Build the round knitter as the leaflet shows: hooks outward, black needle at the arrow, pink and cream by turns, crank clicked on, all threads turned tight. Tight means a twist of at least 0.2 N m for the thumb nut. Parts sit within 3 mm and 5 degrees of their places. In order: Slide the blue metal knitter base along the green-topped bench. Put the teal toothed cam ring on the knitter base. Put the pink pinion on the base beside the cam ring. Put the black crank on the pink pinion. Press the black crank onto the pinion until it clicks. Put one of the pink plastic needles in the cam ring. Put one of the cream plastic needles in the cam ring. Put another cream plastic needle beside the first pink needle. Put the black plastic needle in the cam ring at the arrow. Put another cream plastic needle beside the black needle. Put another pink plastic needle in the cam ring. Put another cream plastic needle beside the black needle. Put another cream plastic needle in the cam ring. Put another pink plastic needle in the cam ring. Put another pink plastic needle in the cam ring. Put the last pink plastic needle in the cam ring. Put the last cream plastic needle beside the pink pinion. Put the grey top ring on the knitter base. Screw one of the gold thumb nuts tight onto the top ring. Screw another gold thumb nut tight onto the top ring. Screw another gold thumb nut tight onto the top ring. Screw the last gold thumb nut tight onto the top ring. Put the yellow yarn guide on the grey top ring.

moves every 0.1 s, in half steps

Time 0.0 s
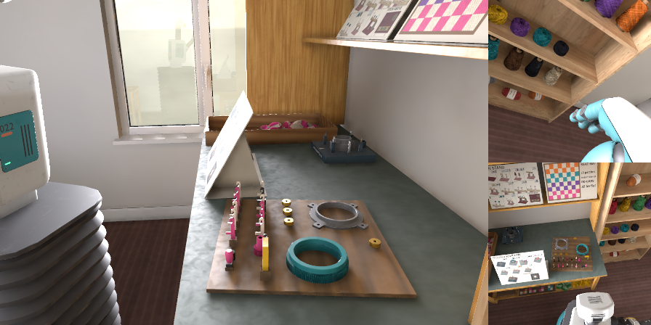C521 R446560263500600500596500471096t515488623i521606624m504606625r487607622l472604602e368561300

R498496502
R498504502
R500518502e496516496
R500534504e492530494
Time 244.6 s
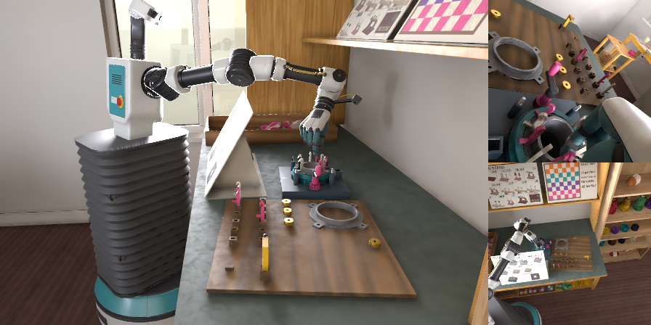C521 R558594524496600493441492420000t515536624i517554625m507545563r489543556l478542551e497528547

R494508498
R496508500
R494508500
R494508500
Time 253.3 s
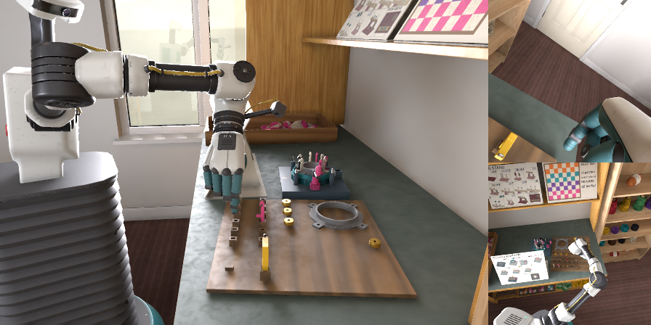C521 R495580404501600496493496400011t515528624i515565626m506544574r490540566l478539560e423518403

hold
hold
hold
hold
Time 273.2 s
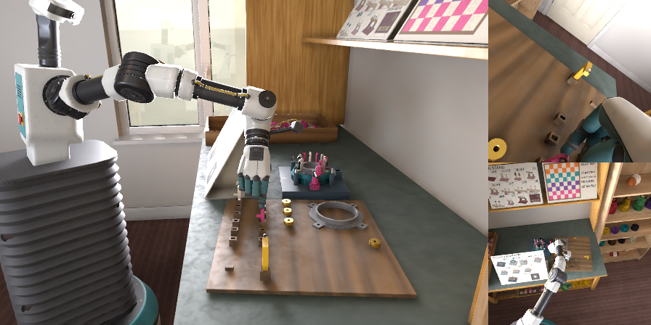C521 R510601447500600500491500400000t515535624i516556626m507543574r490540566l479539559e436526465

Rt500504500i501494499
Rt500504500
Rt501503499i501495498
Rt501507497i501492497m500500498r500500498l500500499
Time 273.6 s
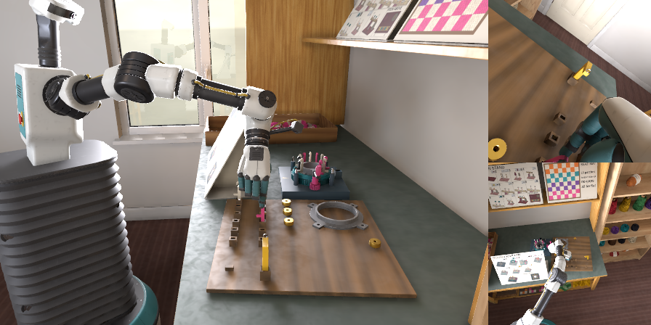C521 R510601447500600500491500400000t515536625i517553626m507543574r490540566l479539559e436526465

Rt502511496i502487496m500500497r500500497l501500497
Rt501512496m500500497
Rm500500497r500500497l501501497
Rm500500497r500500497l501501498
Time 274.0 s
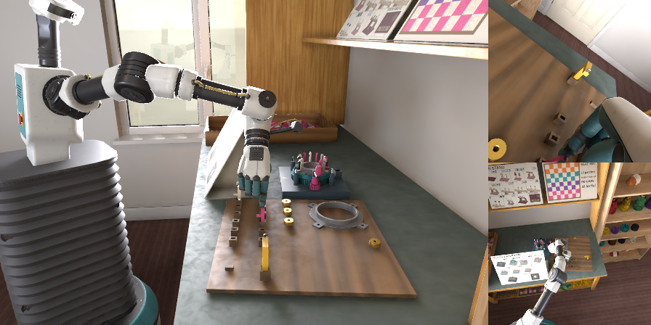C521 R510601447500600500491500400000t515537624i518551626m507544570r490540562l479540556e436526465

Rm500500497l500500498
Rm500500497r500500497l500500498
R496494501
R496490501t502512496m500500497r499500497l500501498
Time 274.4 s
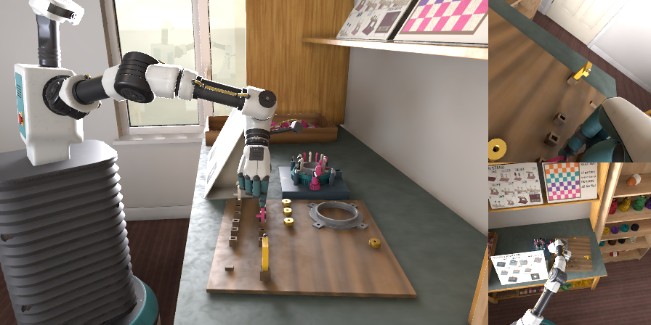C521 R510601447500600500491500400000t515537624i518551626m507544567r491540559l479540553e436526465

R496484501
R494478501m500500497r500501498l500501498
R494474501
R494470501
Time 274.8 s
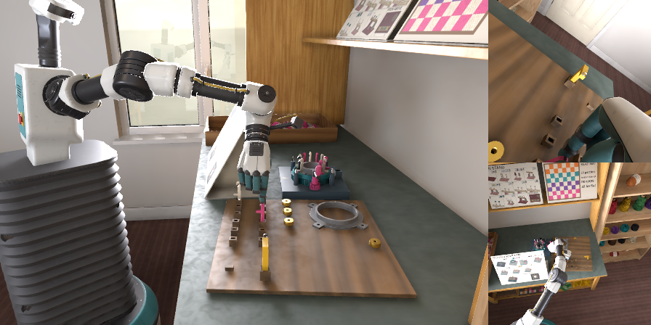C521 R510597447500600500491500400000t515537624i518551626m507544564r490541557l479541551e436525464

R496462501t502511496i501490496m500501499r499501499l500501499
R496444501
R496422501
R494398501t503513496i501493497r500502499
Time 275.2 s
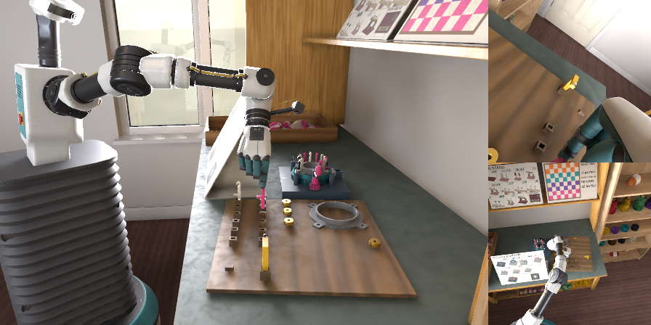C521 R510586447500600500491500400000t515535624i517549625m507545563r490542556l478542551e434522464

R499388506500496500500
R520406531498482500500
R543440560498466500500
R559472581498456498500
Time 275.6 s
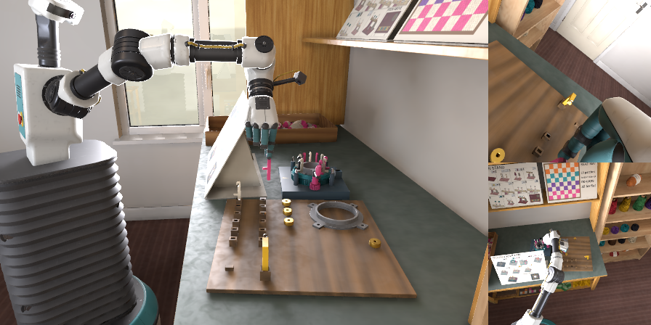C521 R516571454500600499505499400000t515535624i518549625m507545563r490543556l478542550e434513469

R562488589498452498500
R563496593498452498500
R561496595498450498500
R560496597500450498500
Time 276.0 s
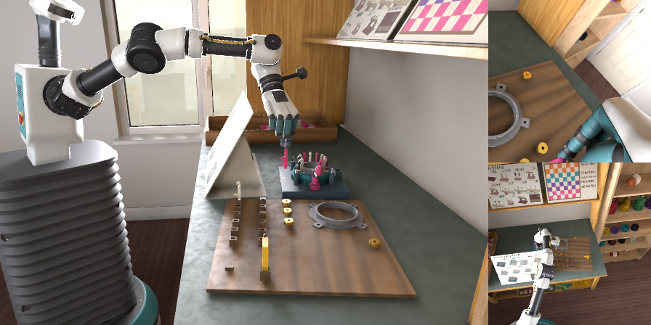C521 R527570470500600498533498406000t515535624i518549625m507545563r490543556l478542550e439510482

R558496600500450498500
R558496601499452496500
R557498604499452496500
R553500604499452496500
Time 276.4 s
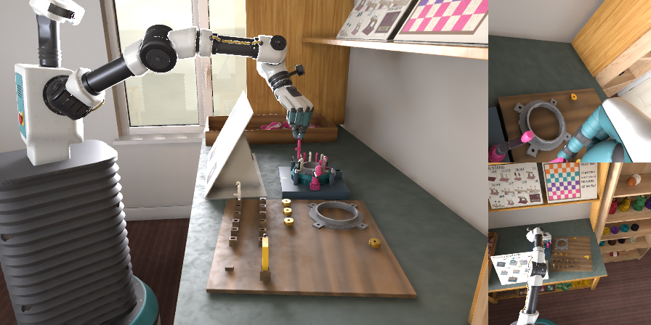C521 R540570492502600497564496424000t515535624i518549625m507545563r490543556l478542550e444510494

R548508601499452496500
R533538575502466498500
R518570544502480498500
R505580515t504514496i501494498
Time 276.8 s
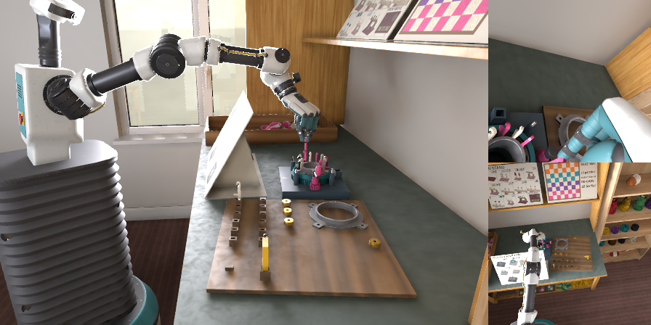C521 R547580505503600497579496439000t515535624i518549625m507545563r490543556l478542550e448516503

R498564502502496498500
R496532499
hold
hold
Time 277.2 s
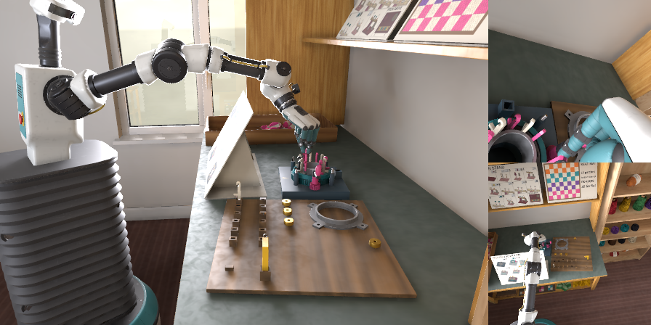C521 R547586505504600497579495439000t516536624i518551626m507545563r490543556l478542550e449519503

hold
hold
R496498501
R498500500502502500500
R500504500
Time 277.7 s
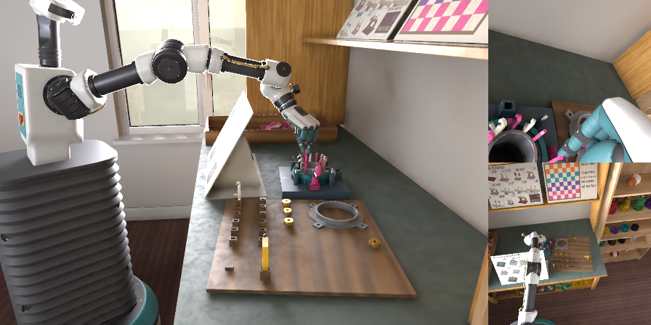C521 R548587505504600498579496439000t516536624i518551626m507545563r490543556l478542550e449519503

R500506500502502498500
R500508500
R498508498
R496508499
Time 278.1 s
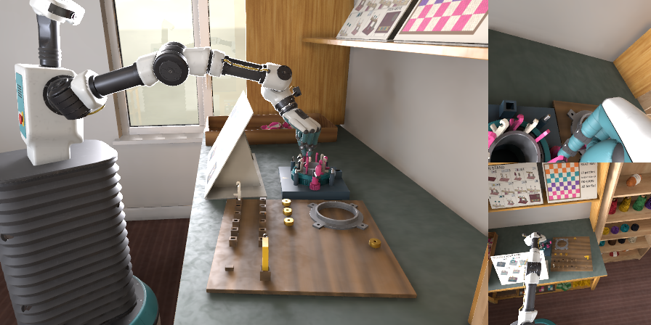C521 R548589505505600499579495438000t516536624i518551626m507545563r490543556l478542550e450521503

R496508499
R496508501
R496508501
R494508501
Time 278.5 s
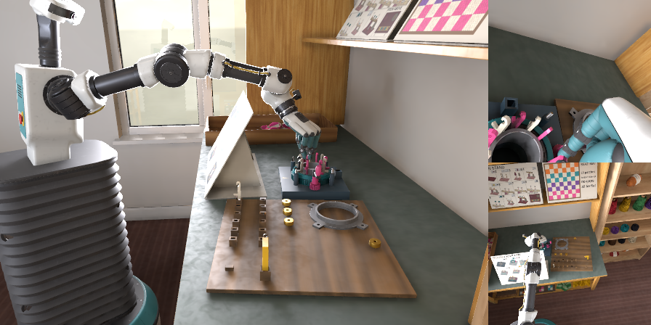C521 R548592505505600499579495438000t516536624i518551626m507545563r490543556l478542550e450522503

R494508501
R494508501
R496508499
R496508501
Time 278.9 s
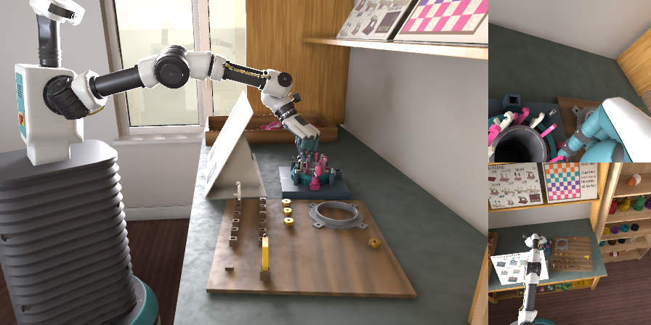C521 R548594505505600499578495438000t516536624i518551626m507545563r490543556l478542550e451523503

R496508499
R496508501
hold
hold
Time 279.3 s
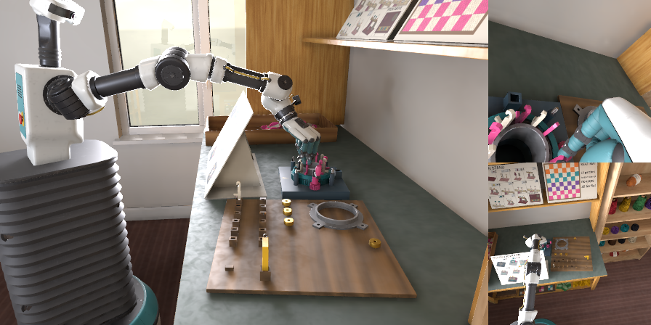C521 R548596505505600498578495438000t516536624i518551626m507545563r490543556l478542550e451524504

hold
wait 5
R494496501t502509497i500494498
Rt501503499i500498499
Rt500499500i500501500
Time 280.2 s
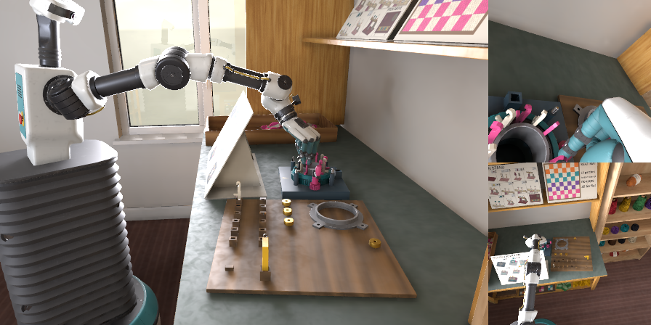C521 R548596505505600499579495438000t516536624i517551626m507545563r490543556l478542550e451524504

Rt500497500i500503501
Rt500496500i499507501m500500501
Rt500494500i498514500m500499505r500499502l500499501
Rt499493500i498511499m500500506r500498506l501498505
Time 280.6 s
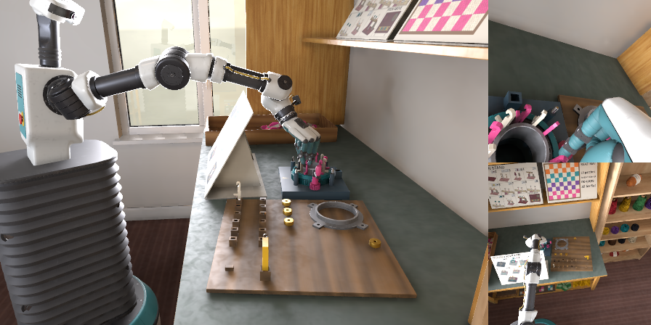C521 R548596505505600499579495438002t516533624i517556627m507544564r490543556l478542551e451524504

Rt500493500i499505499m500500506r500498504l501497505
Rt499493500m500500502r500498507l501499506
Rt500493501i500498500m500500502
Rm499500502r500499505l500500503
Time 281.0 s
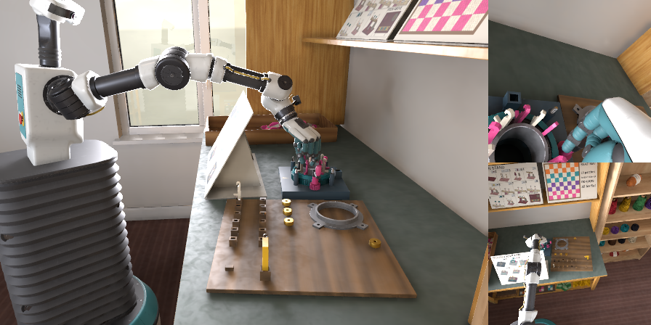C521 R548596505505600499578495438007t514530623i516561626m507544570r490540564l479539557e451524503

Rr500500502l500500502
Rt502494502m500500502
Rm500500502
Rt502494501m500500502
Rm500500502
Rt503493501
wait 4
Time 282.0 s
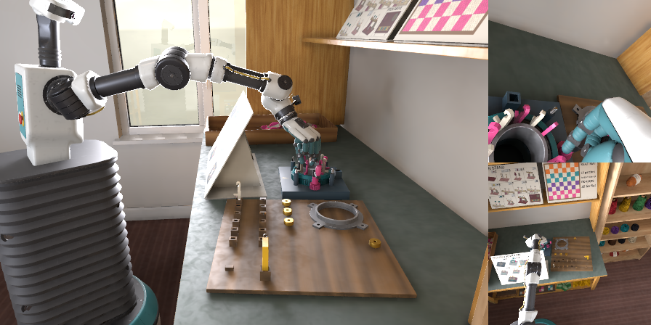C521 R548595505505600499579495438008t514529624i516560626m506544574r490540566l479539559e451524503

Rt503493502
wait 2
R494492503t504493501
R494476503
R495462505
R495466505
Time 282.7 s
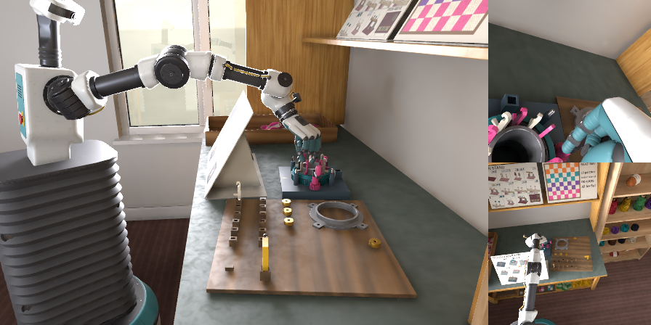C521 R548593505505600499579495438011t516526625i516560625m506544574r490540566l479539559e450522503

R494480503
Rt500501500
Rt498509499
Rt497510499
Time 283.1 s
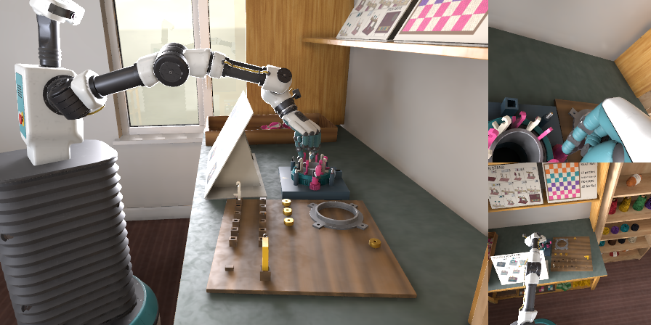C521 R548591506505600498579495438013t518524625i516560625m506544574r490540566l479539559e450522503

Rt498508499
hold
R494490501t500496500i499505500
R487470504500498500500
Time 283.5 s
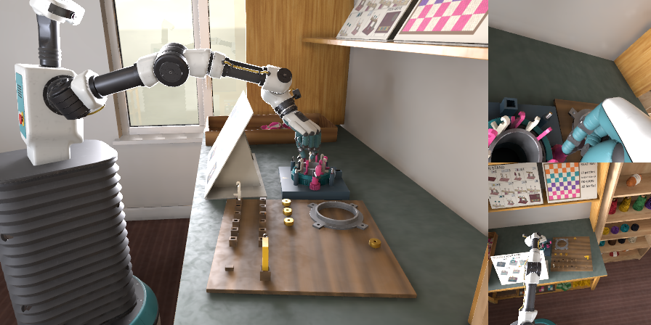C521 R548591505505600499579495438004t515533624i516560625m506544574r490540566l479539559e450521503

R475444508500496500500
R452424516500492502500
R431418524500488502500i500501500
R420424530501486504500
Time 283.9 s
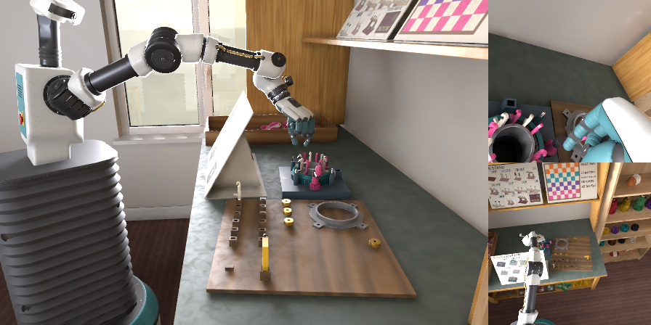C521 R541579508504600499581496442011t515528625i515565625m506544574r490540566l479539559e444509498

R424440531501486504500
R449464521
hold
hold
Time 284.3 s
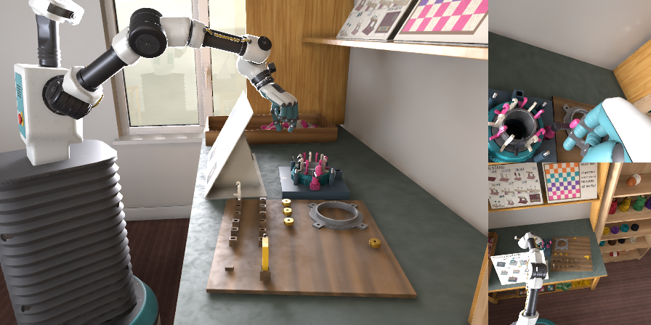C521 R531571512503600499585497447011t515528625i515565625m506544574r490540566l479539559e438501492

hold
hold
hold
B500496500
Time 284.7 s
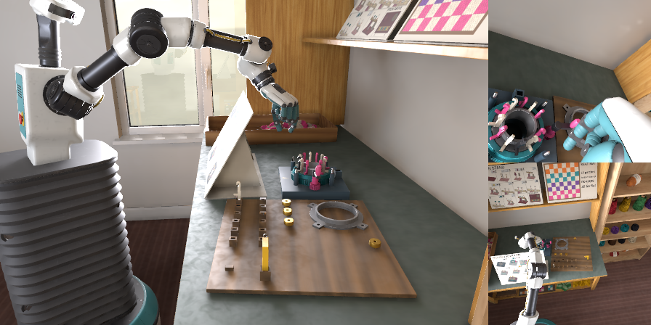C521 R531571512503600499585498447011t515528625i515565625m506544574r490540566l479539559e438501492

B499490501
B498482503
B497474504
B497467504
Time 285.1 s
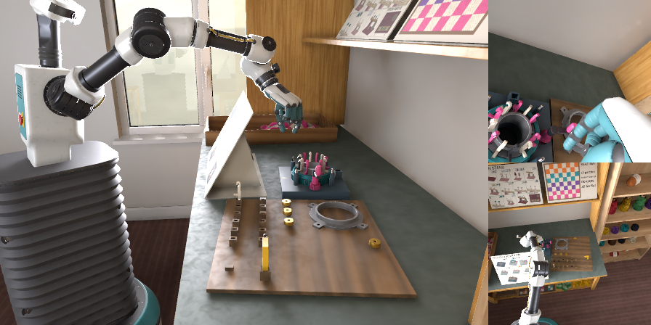C521 R534571508502600499585498448011t515528625i515565625m506544574r490540566l479539559e442501487

B497461505
B496457505
B496453506
B496449507
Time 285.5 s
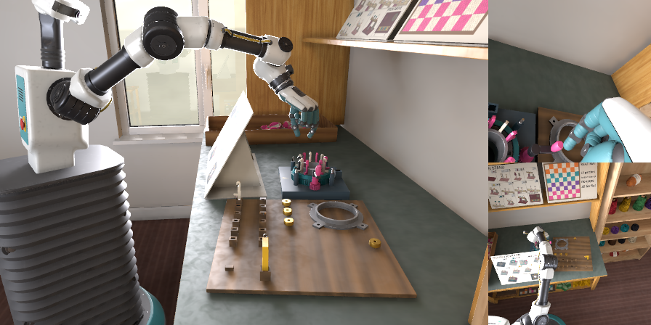C521 R545571496502600499586498449011t515528625i515565625m506544574r490540566l479539559e452501474

B496448507
B495448506
B495448506
B495450507
